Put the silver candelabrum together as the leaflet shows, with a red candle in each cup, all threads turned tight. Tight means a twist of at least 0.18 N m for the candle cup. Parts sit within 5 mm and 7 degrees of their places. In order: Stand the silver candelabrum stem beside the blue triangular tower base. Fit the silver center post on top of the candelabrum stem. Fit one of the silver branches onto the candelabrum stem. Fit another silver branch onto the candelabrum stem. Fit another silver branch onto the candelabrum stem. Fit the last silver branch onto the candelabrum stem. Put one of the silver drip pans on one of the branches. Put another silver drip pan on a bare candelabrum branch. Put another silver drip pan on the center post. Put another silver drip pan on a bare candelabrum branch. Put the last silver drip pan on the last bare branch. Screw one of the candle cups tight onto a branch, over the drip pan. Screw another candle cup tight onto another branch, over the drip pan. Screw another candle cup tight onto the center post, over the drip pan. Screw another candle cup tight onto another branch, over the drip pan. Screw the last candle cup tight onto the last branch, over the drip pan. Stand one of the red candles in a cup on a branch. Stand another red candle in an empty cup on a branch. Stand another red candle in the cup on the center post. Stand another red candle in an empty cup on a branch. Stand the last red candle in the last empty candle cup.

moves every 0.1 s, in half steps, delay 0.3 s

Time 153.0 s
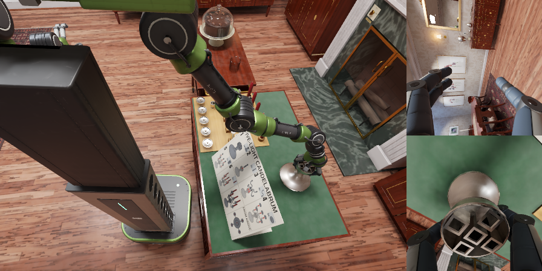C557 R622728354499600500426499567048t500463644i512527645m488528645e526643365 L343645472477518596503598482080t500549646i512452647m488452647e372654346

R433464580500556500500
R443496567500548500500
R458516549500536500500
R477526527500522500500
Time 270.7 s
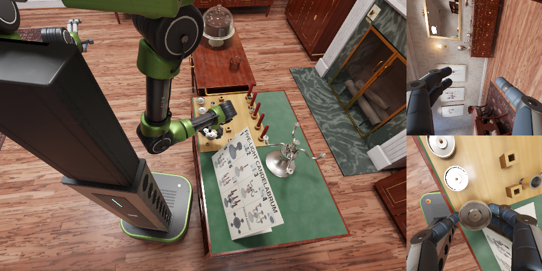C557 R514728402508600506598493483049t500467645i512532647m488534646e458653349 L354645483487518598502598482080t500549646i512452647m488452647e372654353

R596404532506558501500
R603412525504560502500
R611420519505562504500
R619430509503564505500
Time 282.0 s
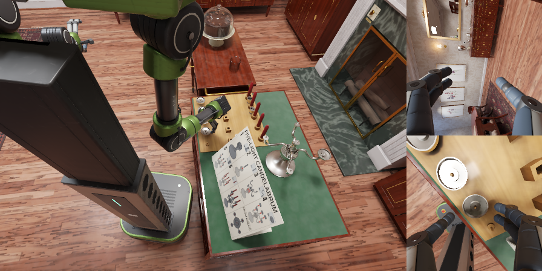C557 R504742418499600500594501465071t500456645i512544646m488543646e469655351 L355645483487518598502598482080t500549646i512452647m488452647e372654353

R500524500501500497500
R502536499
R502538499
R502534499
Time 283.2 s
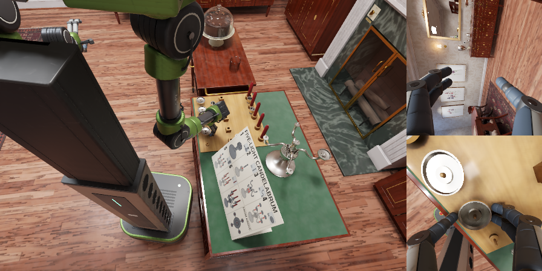C557 R505751419500600500594500465057t500463645i512537646m488536646e471656354 L355645483487518598502598482080t500549646i512452647m488452647e372654354

Rt500503500i500498500m500498500
Rt500511498i500493499m500492499
Rt500519496i500488498m500486497
Rt500520495i500485497m500485497
Rt500520495i500484497m500484497
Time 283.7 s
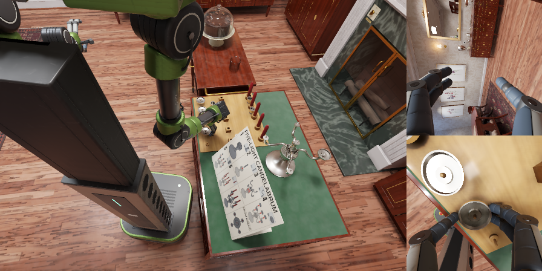C557 R505751419500600500594499465053t500465645i512534647m488534647e471656354 L355645483487518598502598482080t500549646i512452647m488452647e372654354

hold
hold
R502480499
R502460499
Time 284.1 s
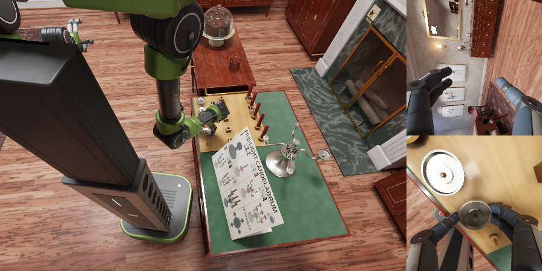C557 R504751419500600500594500465050t500467645i512534647m488533647e471656354 L355645483487518597502598482080t500549646i512452647m488452647e372654354

R508432497500502500500
R521414496500506500500
R553410489500512500500
R583418483500520500500
R608426478498526501500
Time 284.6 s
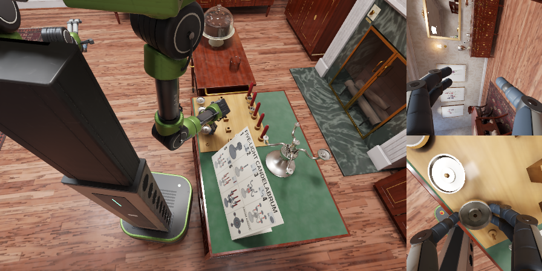C557 R505744419501600500593500464050t500467645i512534647m488533647e469655352 L355646483487518598502598482080t500549646i512452647m488452647e372654354

R619432476497530499500
R626436476497530499500
R626440476497532499500
R628440475499532498500
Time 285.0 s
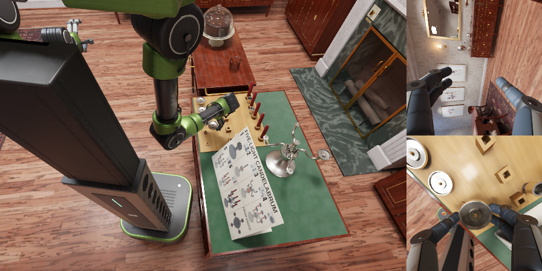C557 R518731416500600500589500454050t500467645i512534647m488533647e470656356 L354645483487518598502598482080t500549646i512452647m488452647e372654353

R628440475498532497500
R628442475496530498500
R628442475497530499500
R628442475497532499500
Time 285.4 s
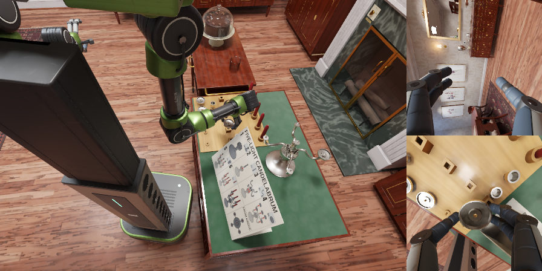C557 R540721413500600500579500439050t500467645i512534647m488533647e479656363 L355646483487518598502598482080t500549646i512452647m488452647e372654353

R628442475499532498500
R628442475499532498500
R628444475499532498500
R628444475497532499500
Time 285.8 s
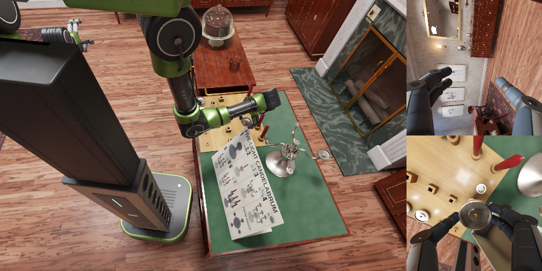C557 R561712409500600498567499426050t500467645i512534647m488533647e494655368 L355645483487518598502598482080t500549646i512452647m488452647e372654353

R629446477497530499500
R625448479497530499500
R621454479499528498500
R607462484499524498500
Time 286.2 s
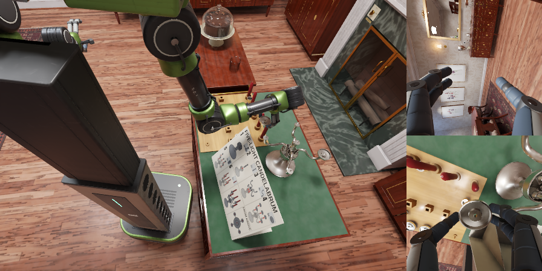C557 R582703405499600497552498415050t500467645i512534647m488533647e511650370 L355645483487518598502598482080t500549646i512452647m488452647e372654354

R592472487499520498500
R570488494499514498500
R551500497
R529506500
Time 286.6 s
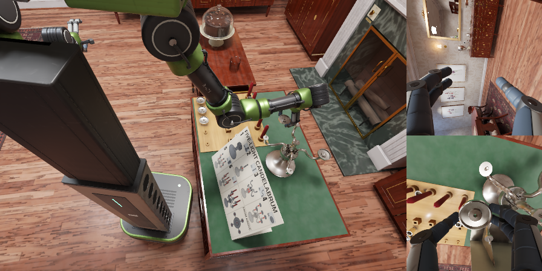C557 R602696403499600496538497408050t500467645i512534647m488533647e526643372 L355645483487518598502598482080t500549646i512452647m488452647e372654353

R513502498502502499500
hold
R499498498
hold
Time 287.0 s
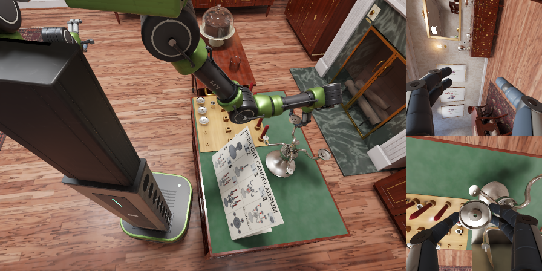C557 R611696402499600496534497406050t500467645i512534647m488533647e532639372 L355645483487518598502598482080t500549646i512452647m488452647e372654353

hold
R508502502499500498500
R518506505
R527510508
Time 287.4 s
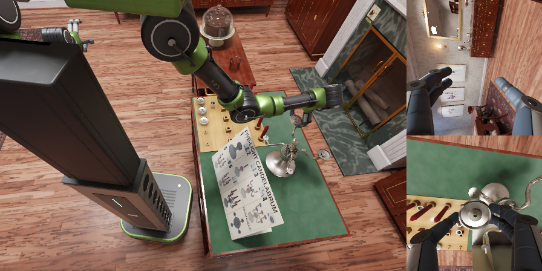C557 R611696402499600497534497406050t500467645i512534647m488533647e533639372 L355645483487518598502598482080t500549646i512452647m488452647e372654353

R530514509499500498500
R527514508
R519512504
R511510502
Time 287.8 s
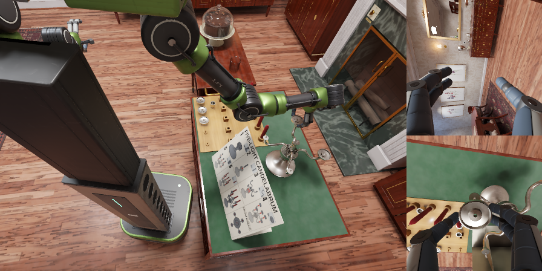C557 R615698404499600496533496406050t500467645i512534647m488533647e537635373 L355645483487518598502598482080t500549646i512452647m488452647e372654353

R504510499501500497500
R501510497
R498510497
R496508498
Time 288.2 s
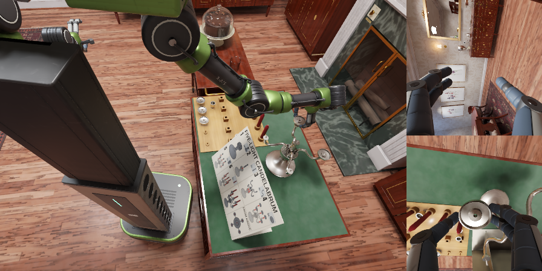C557 R618701405500600496533496406050t500467645i512534647m488533647e540633374 L355645483487518598502598482080t500549646i512452647m488452647e372654353

R497508499
hold
hold
hold
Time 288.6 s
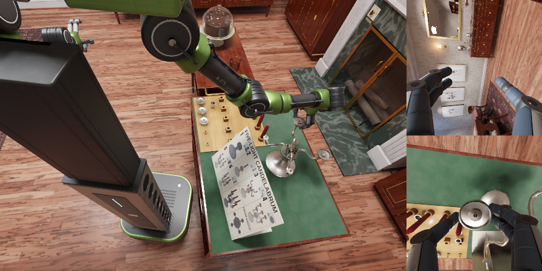C557 R618703404501600496533496406050t500467645i512534647m488533647e540633374 L355645483487518597502598482080t500549646i512452647m488452647e372654353

hold
hold
Ri500483496
R495496496
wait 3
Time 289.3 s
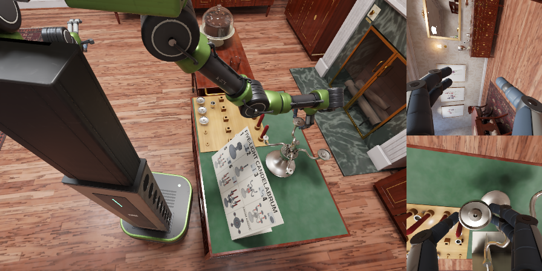C557 R618703405501600496533496406049t500467645i512534647m488533647e540633374 L355645483487518598502598482080t500549646i512452647m488452647e372654353

hold
R499504498
R499512498
R498516497
R496516498t500515497i500487498m500488498
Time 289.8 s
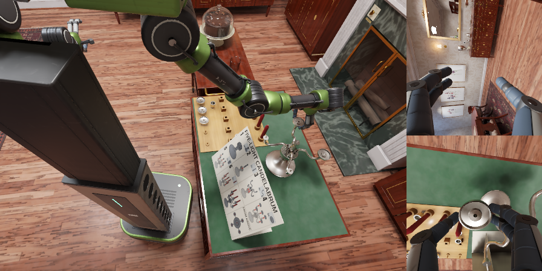C557 R618703404501600496534496406049t500467645i512534647m488533647e539633374 L355645483487518598502598482080t500549646i512452647m488452647e372654353

Rt500505499i500496499m500496499
Rt500499500i500501500m500501500
Rt500498500i500502500m500502500
Rt500497500i500503500m500503500
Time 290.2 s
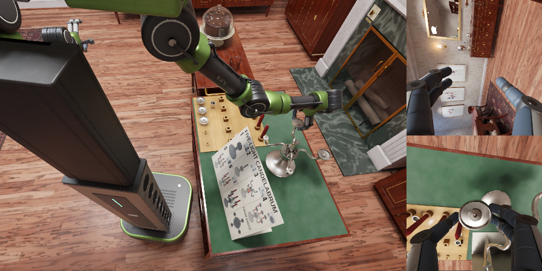C557 R618706404501600496534496406050t500467645i512534647m488533647e540632374 L355645483487518598502598482080t500549646i512452647m488452647e372654353

Rt500496500i500504500m500504500
Rt500494500i500505500m500505500
hold
Rt500497501
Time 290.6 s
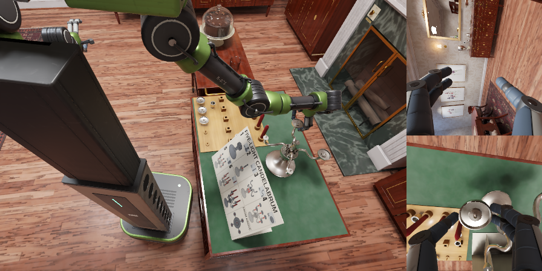C557 R618706404501600496534496406057t500463645i512537647m488537647e540632374 L355645483487518597502598482080t500549646i512452647m488452647e372654353

hold
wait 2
R497476499
R492456503t500497500i500503500m500504500
R466450511500498500500
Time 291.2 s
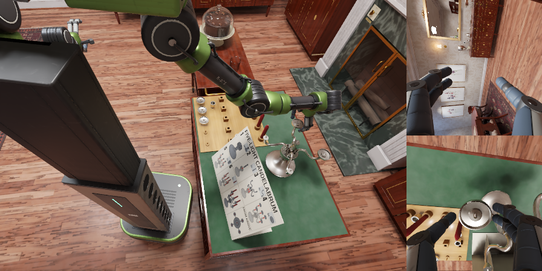C557 R618706404501600496533496406066t500458646i512541647m488540647e540632374 L355645483487518598502598482080t500549646i512452647m488452647e372654353

R431460519500496500500m500503500
R399480529501492502500
R379496535501490502500
R369510537501490502500
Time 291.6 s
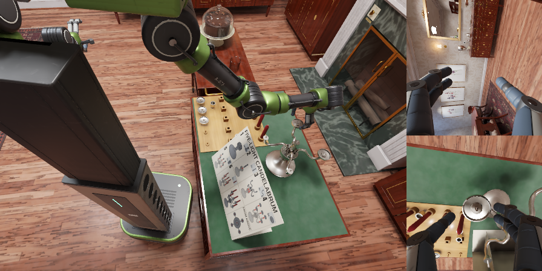C557 R614700406501600496534496406071t500456646i512543647m488544647e534637374 L355645483487518597502598482080t500549646i512452647m488452647e372654353

R364518538501490502500
R364522538501488502500
R366522537503488501500
R366524537503488501500
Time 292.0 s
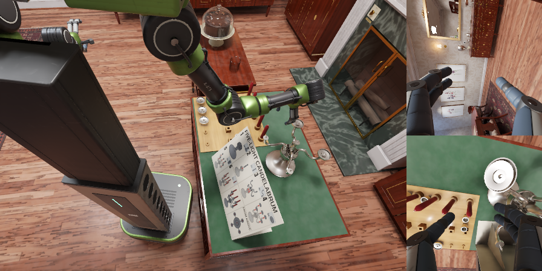C557 R593701412501600496539496408071t500456646i512543647m488544647e517647374 L355645483487518597502598482080t500549646i512452647m488452647e372654354

R366524537503490501500
R366526537501490502500
R366528537501490502500
R369532537501490502500
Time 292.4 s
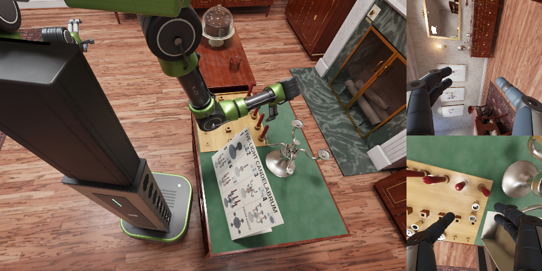C557 R571705419501600497545497411071t500456646i512543647m488544647e499653371 L355645483487518597502598482080t500549646i512452647m488452647e372654354

R369534537503488501500
R370538536504488502500
R372540535504488502500
R374546534502490503500
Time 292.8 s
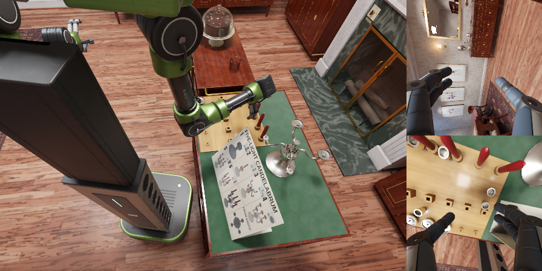C557 R550710425501600497551497414071t500456646i512543647m488544647e485656366 L355646483487518597502598482080t500549646i512452647m488452647e372654354

R375550533503490501500
R378560533503490501500
R384568532503490501500
R393574531503490501500
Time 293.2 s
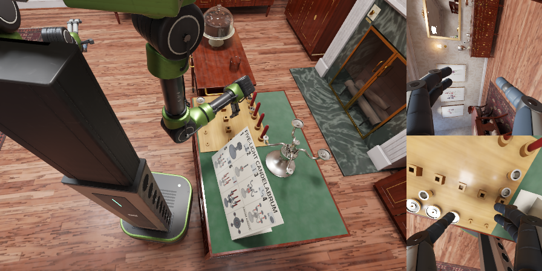C557 R529717431501600498556498417071t500456646i512543647m488544647e475656359 L355645483487518597502598482080t500549646i512452647m488452647e372654354

R402578527504490502500
R418576521502492503500
R436572516501494502500
R461562509501496502500
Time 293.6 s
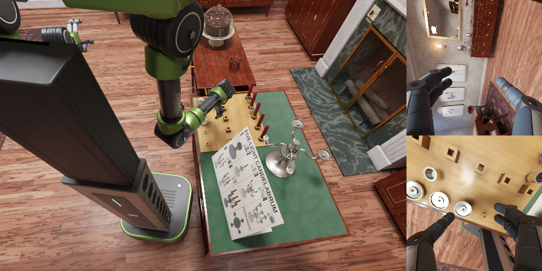C557 R510729437501600499561499421071t500455646i512543647m488544647e473656354 L355646483487518597502598482080t500549646i512452647m488452647e372654354

R479550504
R493532500
R497516499
R499506498
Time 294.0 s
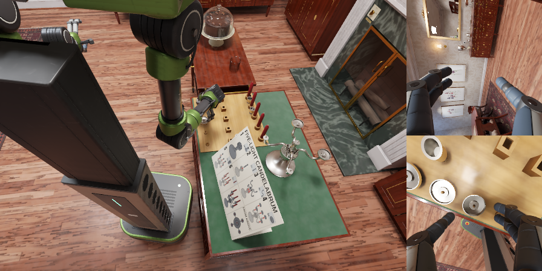C557 R502740439500600499563499422071t500455646i512543647m488544647e474656354 L355646483487518597502598482080t500549646i512452647m488452647e372654354

hold
hold
hold
hold
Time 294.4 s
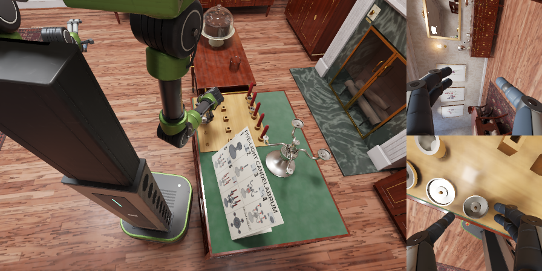C557 R502742439500600500563500423071t500455646i512543647m488544647e474656355 L355646483487518597502598482080t500549646i512452647m488452647e372654354

hold
R502500499
hold
R502500499
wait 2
R501512497502500499500
R501524494
R501534494502498499500
R499534496
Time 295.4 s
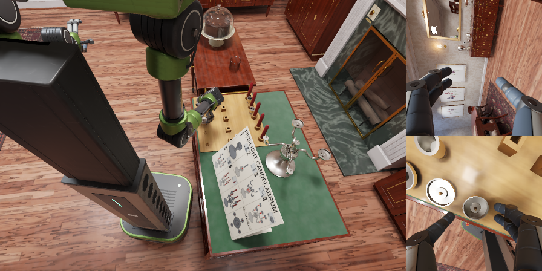C557 R502743439500600500563500423071t500455646i512543647m488544647e474656355 L355646483487518597502598482080t500549646i512452647m488452647e372654354

R501532497
R501526497t500504500i500496500m500496500
R499518498t500505500i500495500m500495500
R499512498i500495500m500495500
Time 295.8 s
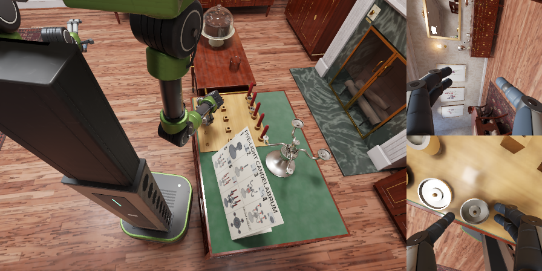C557 R502749439500600500564500423071t500455646i512543647m488544647e475656357 L355646483487518597502598482080t500549646i512452647m488452647e372654354

Rt500505500i500495500m500495500
Rt500505500i500495500m500495500
Rt500505500i500495500m500495500
Rt500505500i500495500m500495500
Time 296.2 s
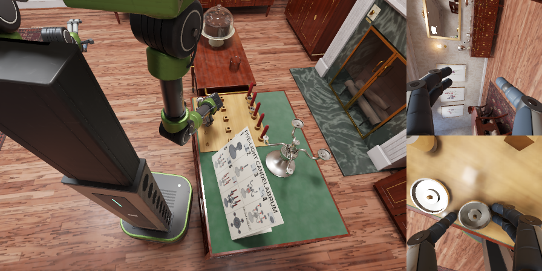C557 R502751439500600500564500423061t500461646i512538647m488539647e476656358 L355646483487518597502598482080t500549646i512452647m488452647e372654354

Rt500505500i500495500m500495500
Rt500504499i500498499m500497499
Rt500511497i500492498m500492498
Rt500518495i500486497m500486497
Rt500520495i500484497m500484497
Rt500520495i500484497m500483497
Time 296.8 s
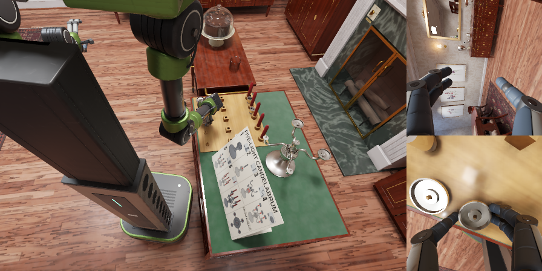C557 R502751439500600500564500423051t500466645i512534646m488534646e476656358 L355646483487518597502598482080t500549646i512452647m488452647e372654354

hold
hold
R501480497
R501458497
R507428496500502500500
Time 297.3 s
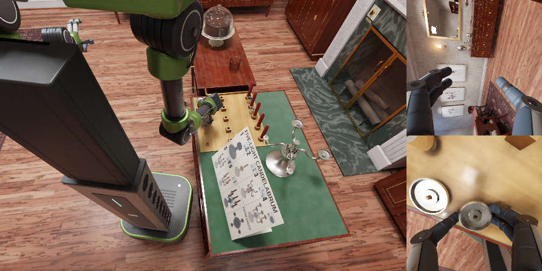C557 R502751439500600500564500423050t500467645i512533646m488534646e476656358 L355646483487518597502598482080t500549646i512452647m488452647e372654354

R518410495500504500500
R550406488500512500500
R582412482500518500500
R608424474500524500500
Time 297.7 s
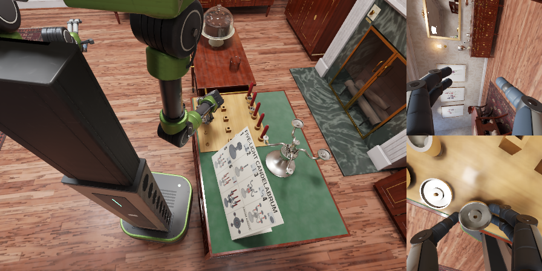C557 R503742439500600500563500423049t500467645i512532646m488534647e474656355 L355646483487518597502598482080t500549646i512452647m488452647e372654354

R620432468499526498500
R621438458499528498500
R618438446499530498500
R613438435499530498500
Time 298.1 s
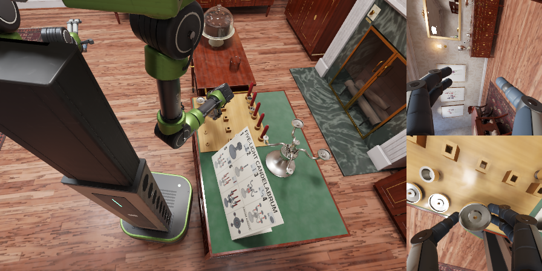C557 R518729435500600501554501416049t500467645i512532646m488534647e473656356 L355646483487518598502598482080t500549646i512452647m488452647e372654353

R610436427499530498500
R607436422499528498500
R604438418498528501500
R602438415498528501500
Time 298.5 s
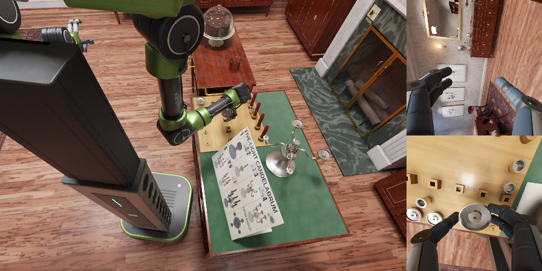C557 R538719426500600501539501408049t500467645i512532646m488534647e474656359 L355646483487518598502598482080t500549646i512452647m488452647e372654353

R601438413499530498500
R597438411499530498500
R597438411499528498500
R596438410497528499500
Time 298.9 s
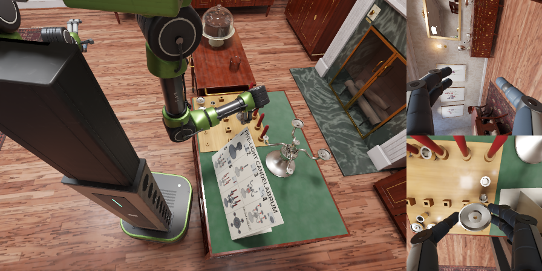C557 R555708412500600501523501403049t500467645i512532646m488534647e479656363 L355645483487518598502598482080t500549646i512452647m488452647e372654353

R596440410497528499500
R596440410497528499500
R596442410499528498500
R595444412500528500500
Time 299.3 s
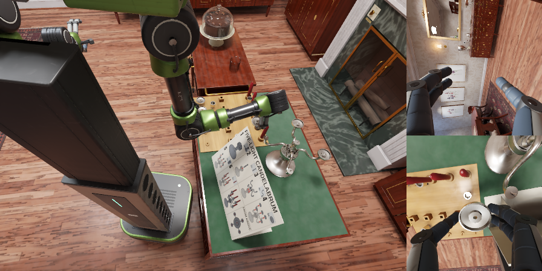C557 R571698398500600501507501400049t500467645i512532646m488534647e488656364 L355645483487518598502598482080t500549646i512452647m488452647e372654353

R592450415500526500500
R584458425500522500500
R575470436499518498500
R561486455499512498500
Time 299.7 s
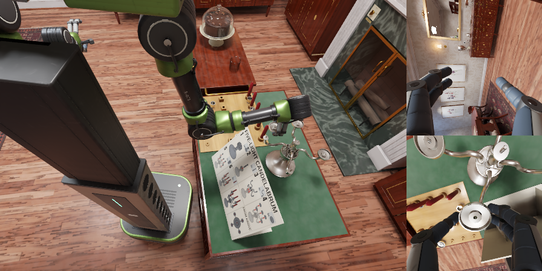C557 R587690384500600501491501400049t500467645i512532646m488534647e501653363 L355645483487518598502598482080t500549646i512452647m488452647e372654354

R545500470499508498500
R526506485
hold
hold
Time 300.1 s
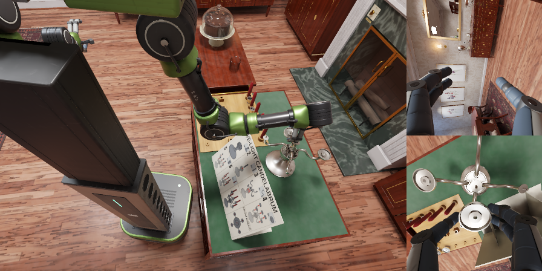C557 R598687375500600501483501401049t500467645i512532646m488534647e511650361 L355645483487518598502598482080t500549646i512452647m488452647e372654353

hold
hold
hold
hold
hold
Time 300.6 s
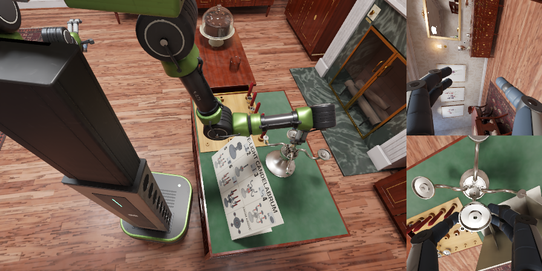C557 R600687374501600500482500402049t500467645i512532646m488534647e512650361 L355645483487518598502598482080t500549646i512452647m488452647e372654354

R496496498
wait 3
R509502496498500501500
R523508494
R533512492498500504500
R535514491498500504500
R532514491498500504500
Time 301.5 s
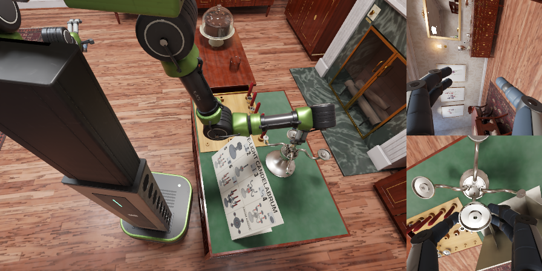C557 R601688374501600500482500402049t500467645i512532646m488534647e514649361 L355645483487518598502598482080t500549646i512452647m488452647e372654354

R523512492
R514510496
R505510497
R499510498
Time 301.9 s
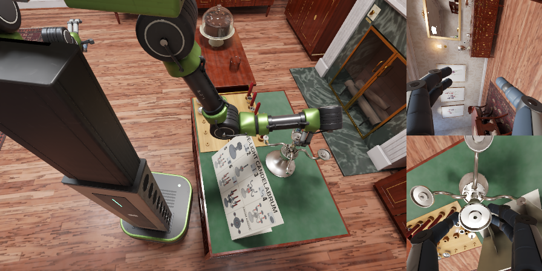C557 R607690373498600498482498402049t500467645i512532646m488534647e520647360 L355645483487518598502598482080t500549646i512452647m488452647e372654354

R499510498
R497510499
R499508498
hold
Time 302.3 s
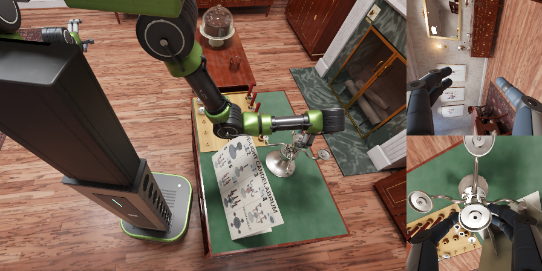C557 R608692373498600498482498402049t500467645i512532646m488534647e520646360 L355645483487518598502598482080t500549646i512452647m488452647e372654354

hold
hold
R497506499
R497514499
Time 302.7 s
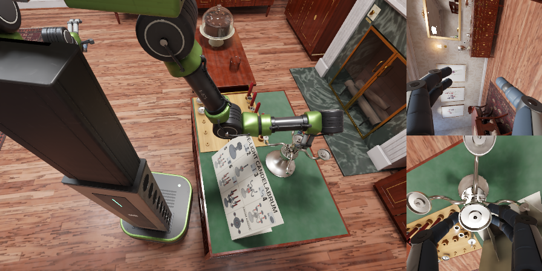C557 R608694373498600498482498402049t500467645i512532646m488534647e520646360 L355645483487518598502598482080t500549646i512452647m488452647e372654354

R497518499
R497516499t500514497i500490498m500487497
Rt500505499i500496499m500495499
R496504498t500499500i500501500m500501500
